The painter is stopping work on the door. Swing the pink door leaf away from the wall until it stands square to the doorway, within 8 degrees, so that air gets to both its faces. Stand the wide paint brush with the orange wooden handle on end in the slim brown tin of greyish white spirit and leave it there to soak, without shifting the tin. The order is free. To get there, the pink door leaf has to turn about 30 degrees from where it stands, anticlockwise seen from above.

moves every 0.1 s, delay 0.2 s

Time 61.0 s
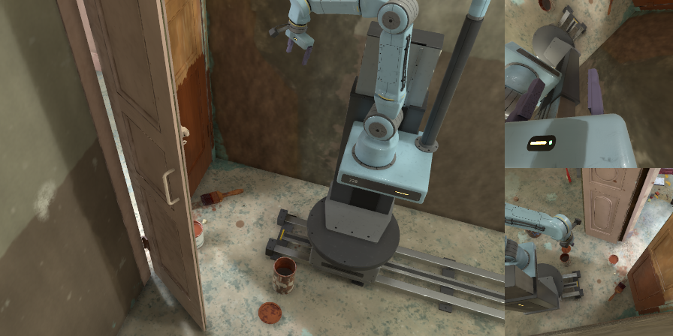C547 R536759629484599501438489577072e610692583

hold
B500495500
B500483500
B500468500
B500456500
B500450500
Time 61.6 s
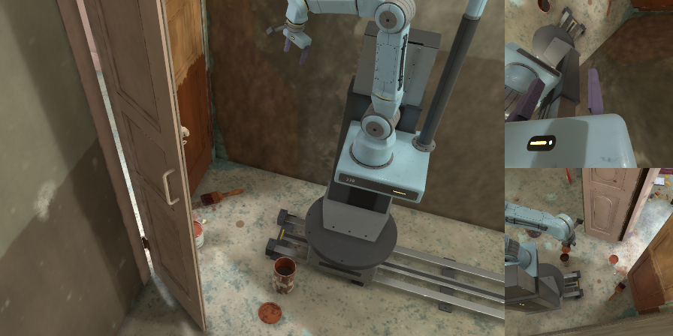C547 R532759631483599501438489577072e607692584

B500451500
B500460500
B500474500
B500489500
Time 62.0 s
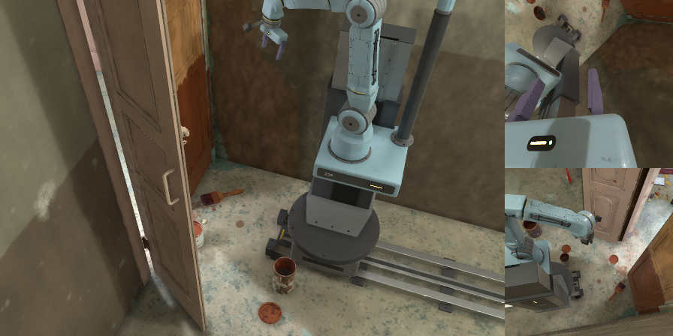C547 R511759638484599501438489577072e587692591

hold
hold
hold
hold
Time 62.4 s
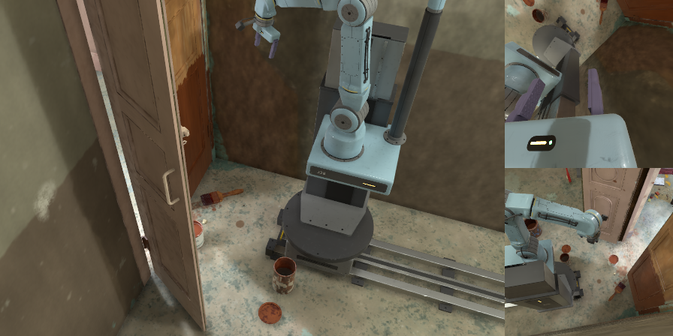C547 R507759639484599501438489577072e581692593

hold
R500501500
R500503500
R500506500e500507500
R500510500e500512500
R500512500e500514500
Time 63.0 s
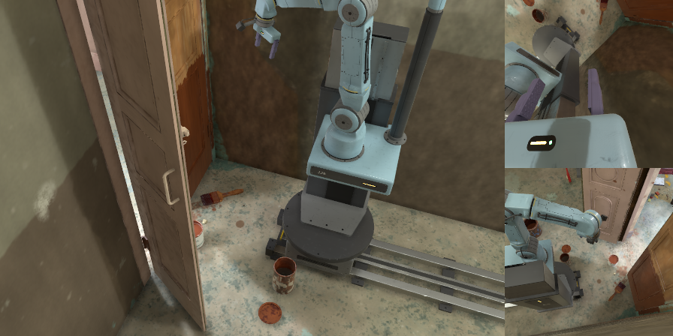C547 R507760639484599501438489577072e581692593

R500515500e500516500
R500519500e500519500
R500521500e500520500
R500523500e499520500
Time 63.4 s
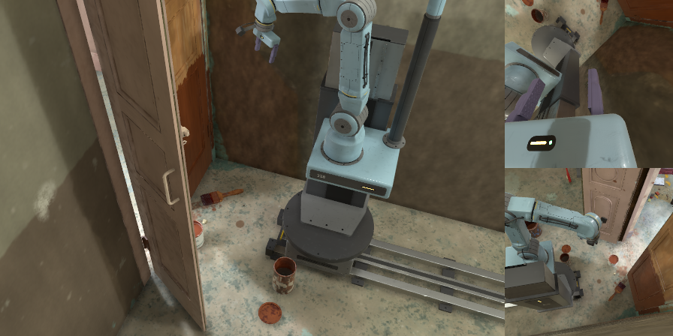C547 R507766640484599501438489577072e581698593

R500525500e499520501
R500523499e500520500
R500521500e500520500
R500519500e500520500
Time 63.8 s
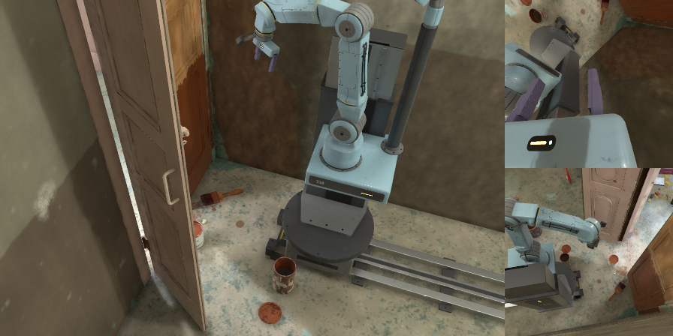C547 R507776639484599501437489577072e581707593

R500520500e500520500
R500519500e500520500
R500519500e500520500
R500521500e500520500
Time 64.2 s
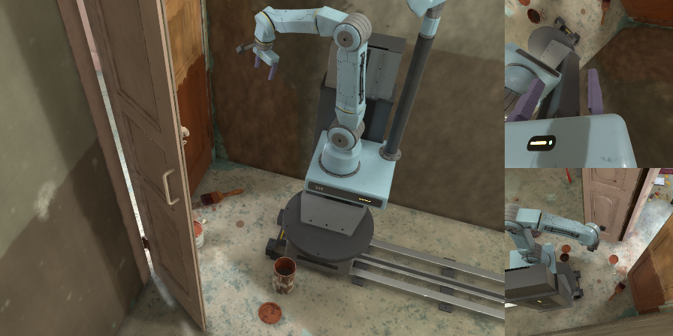C547 R507785639484599501438489577072e581716594

R500520500e500520500
R500519500e500520500
R500520500e500520500
R500520500e500520500
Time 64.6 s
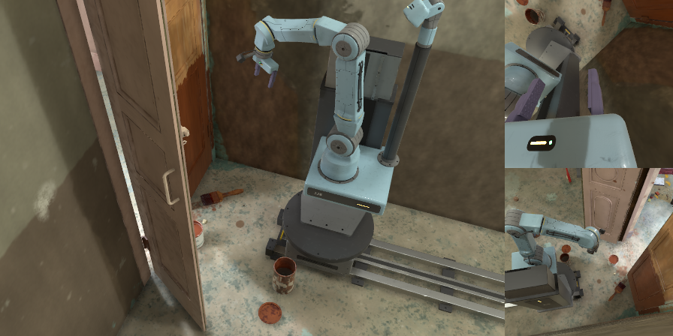C547 R507794639484599501438489577072e581724594

R500520500e500520500
R500519500e500520500
R500519500e500520500
R500519500e500520500
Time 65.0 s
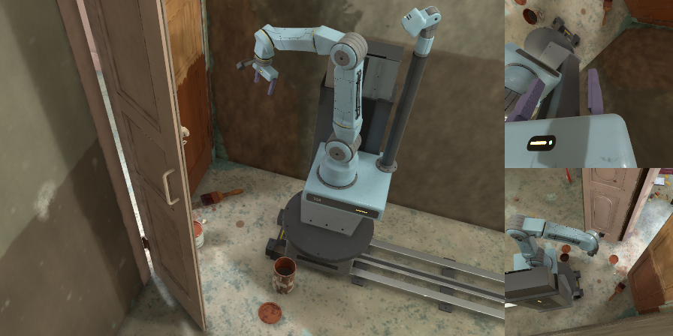C547 R507802640484599501438489577072e581733594

R500519500e500520500
R500521500e500520500
R500521500e500520500
R500520500e500520500
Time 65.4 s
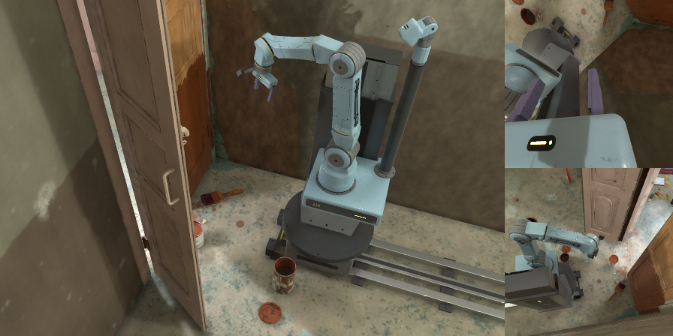C547 R507811640484599501438489577072e581742593

R500519500e500520500
R500519500e500520500
R500520500e500520500
R500520500e500520500
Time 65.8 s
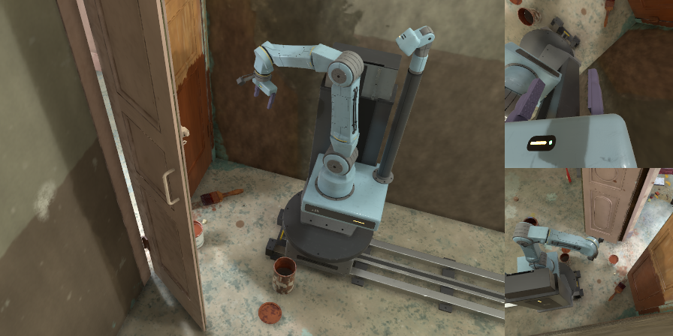C547 R507820640484599501438489577072e581751594

R500521500e500520500
R500520500e500520500
R500519500e500520500
R500520500e500520500
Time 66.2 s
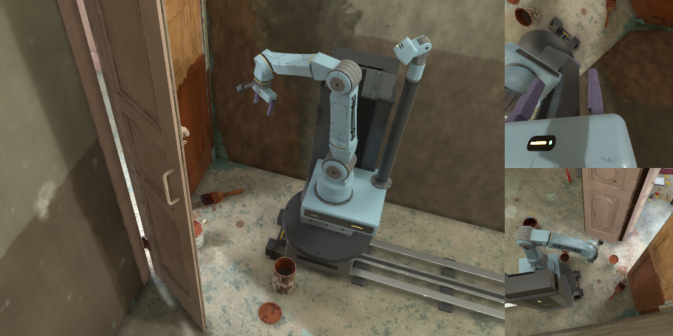C547 R507829640484599501438489577072e581760594

R500520500e500520500
R500520500e500520500
R500520500e500520500
R500519500e500520500
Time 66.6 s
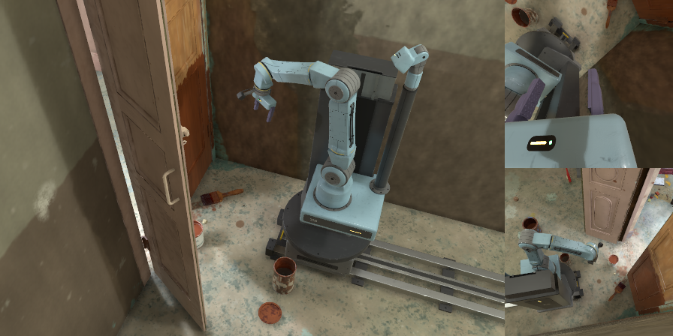C547 R507838640484599501438489577072e581769593

R500520500e500521500
R500521500e500521500
R500521500e500521500
R500519500e500520500
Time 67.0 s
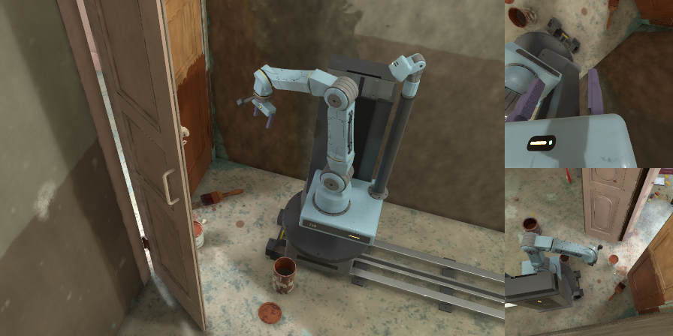C547 R507847640484599501438489577072e581778593

R500518500e501520500
R500516500e501520499
R500512500e501516499
R500508499e501510500
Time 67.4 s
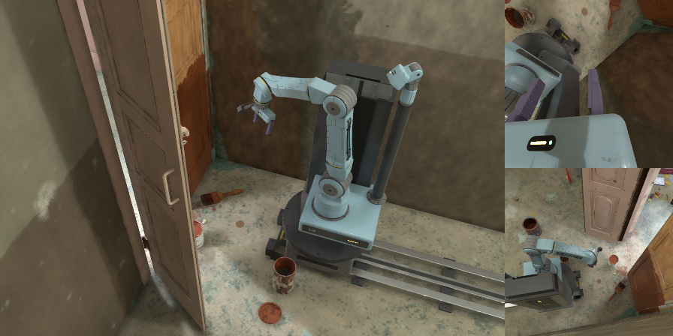C547 R507855639484599501438489577072e581787593

R500505501e500505500
hold
R500501499
hold
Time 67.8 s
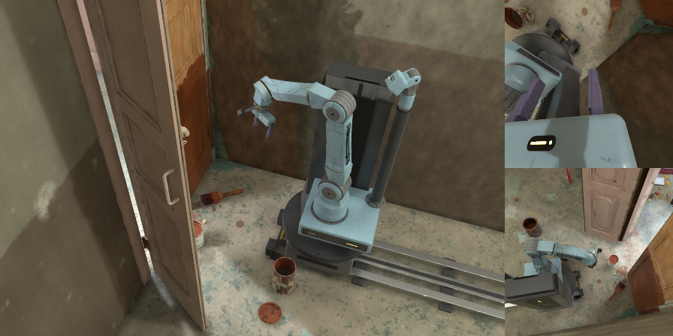C547 R507859640484599501438489577072e581792593

hold
R499502500500500500482
R500510501498500499500
R500519503496501498500
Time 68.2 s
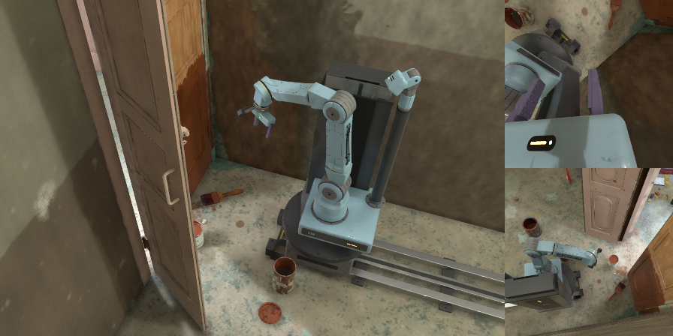C547 R507859639484599501438489577072e581792593

R500531505495501497500
R500542507493501496500
R499548508491502496500
R499551509491503496500
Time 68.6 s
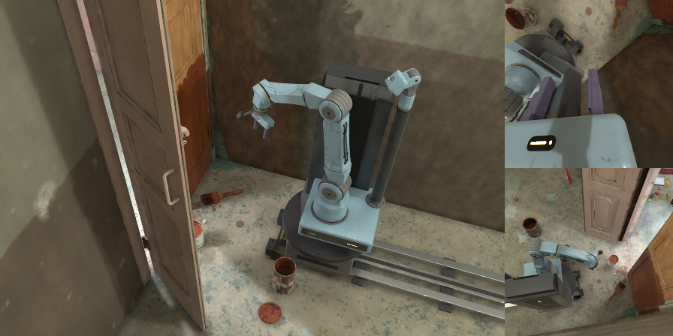C547 R507867641486599496438494578054e577793596

R498552510492503496500
R497551510492503496500e467516531
R497551511492503497500
R496551512493503498500
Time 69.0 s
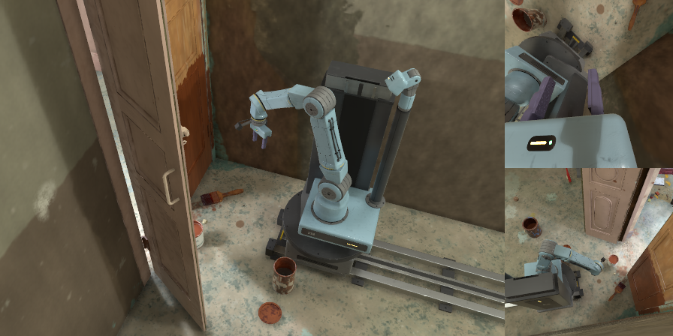C547 R507889644492598484441509580054e562797606

R495551513494504499500
R494551514494504499500
R494550515495504499500
R493549516496504500500e478532535
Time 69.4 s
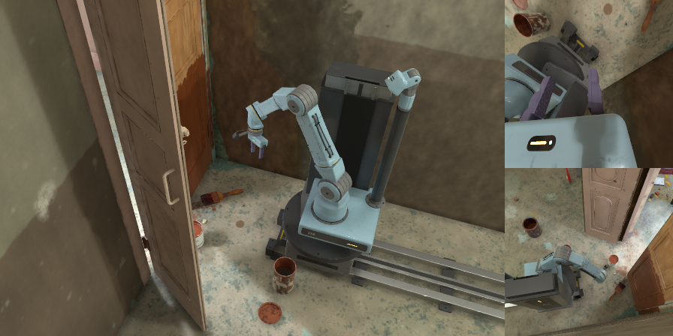C547 R505912650495596473446520582054e548806620

R493549518497504501500e481534536
R492549518498504501500e482535534
R491549518499504502500
R491548519500504503500
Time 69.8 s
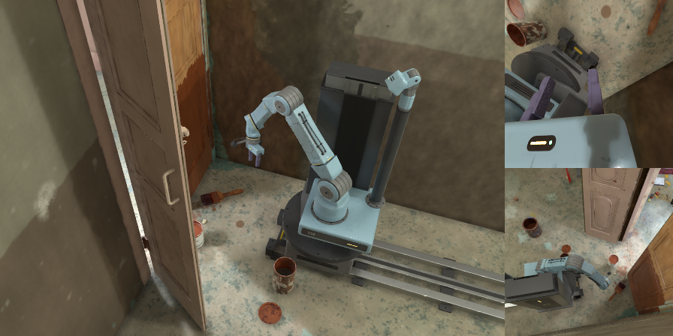C547 R502934657494594467451526583054e537821636

R491548521500504503500
R490547521501504503500
R490547522502504503500
R490547523503504503500
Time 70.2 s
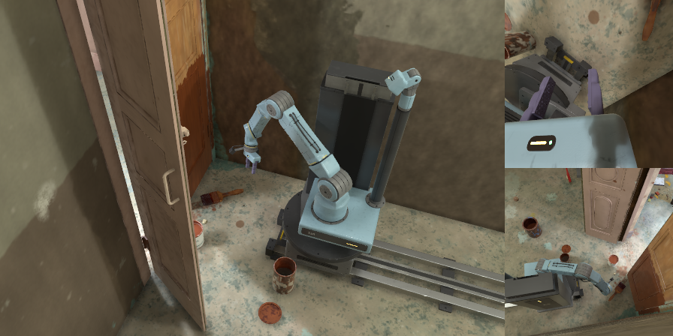C547 R498955665489593466456526586054e531838649

R491547525503504504500e500543524
R490547525504504504500e502544523
R490545525505504504500
R489545526505504505500
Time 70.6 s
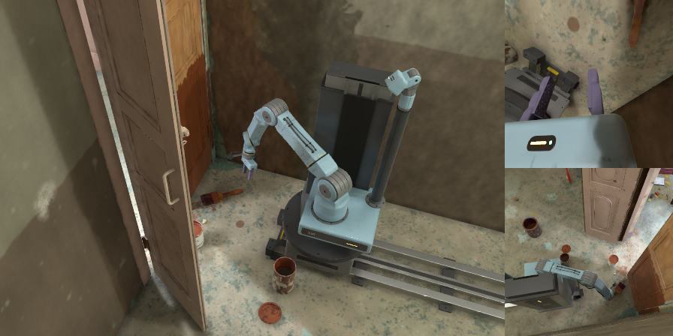C547 R494977675483594470460521589054e528857660

R490545528506504505500
R490543528507504505500
R490539527507504505500
R491533524506504505500
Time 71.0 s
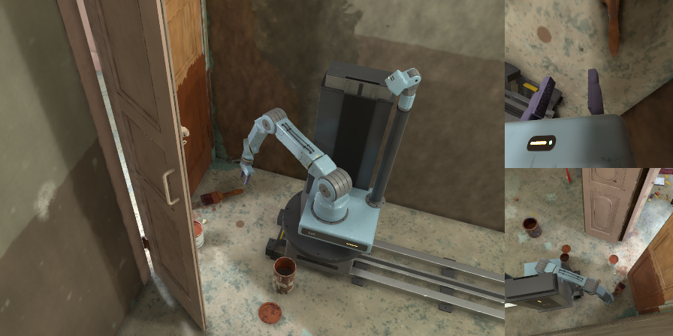C547 R490997686476594478464512593054e529878667

R493524518505503504500
R495515513504502503500
R497506507
hold
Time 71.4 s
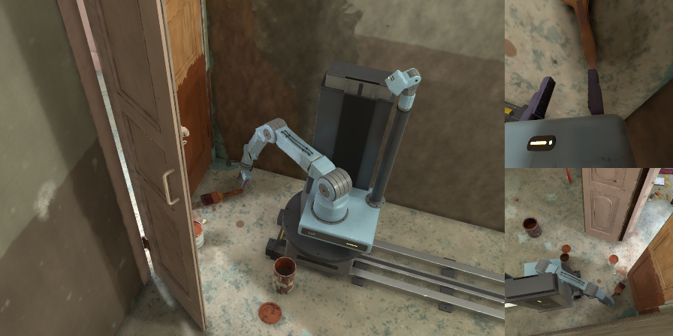C547 R486999696469594487469503595054e531895670

hold
hold
R497506500
R494513500
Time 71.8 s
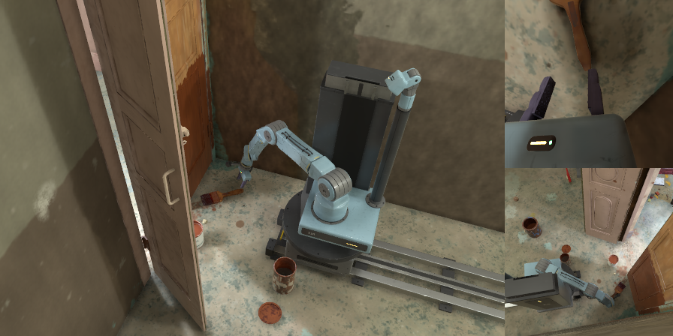C547 R486999698467594489470500595054e531897670

R491522499
R489526499
R491527498
R494525500
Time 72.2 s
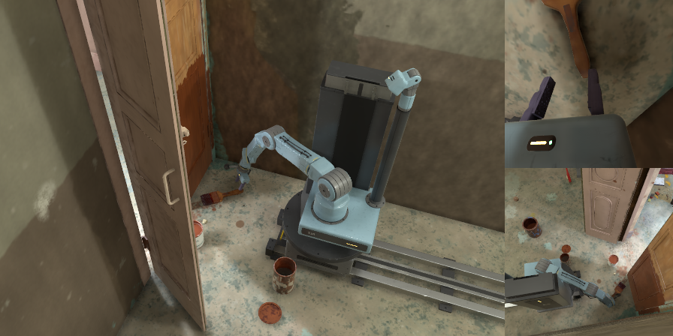C547 R483999698467594489470500595054e530903669

R496523500
R497522499
R499517500
R500512500500500500486
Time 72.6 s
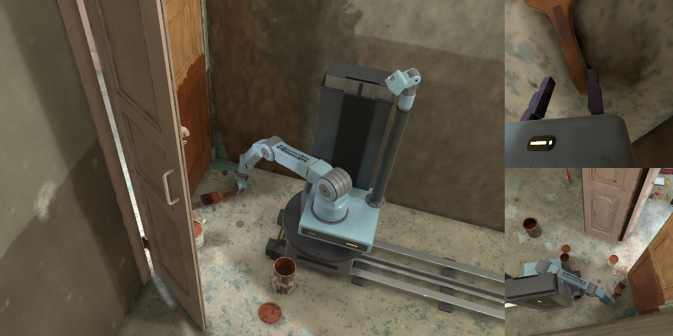C547 R480999697467594489470501595054e528918665

R501507499
R501503498
hold
R500499499
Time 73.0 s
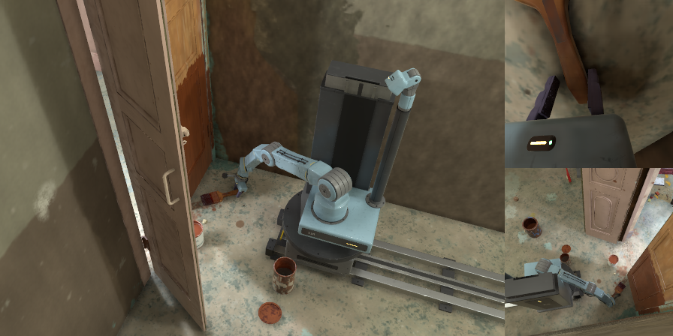C547 R480999697467594489470501595041e529925662

hold
R500500500500500500460
hold
hold
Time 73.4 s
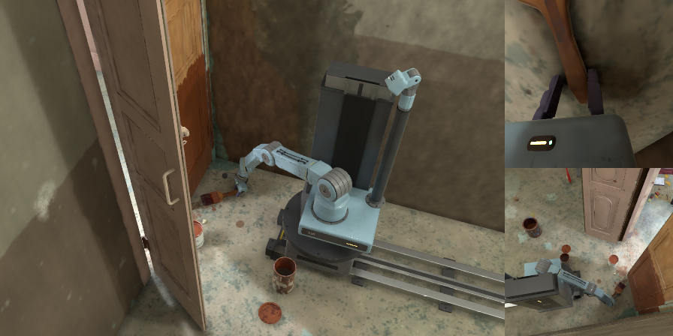C547 R480999697467594489470500595040e529924663

hold
R500499500
R500493500
R500484500
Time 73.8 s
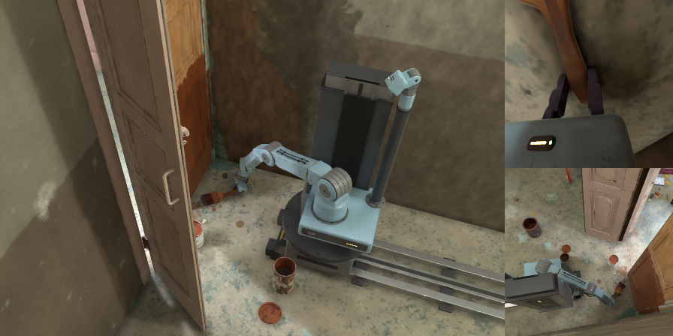C547 R480999697467594489470500595029e529925663

R500474501
R500467501
R500465500
R500469500e502465507
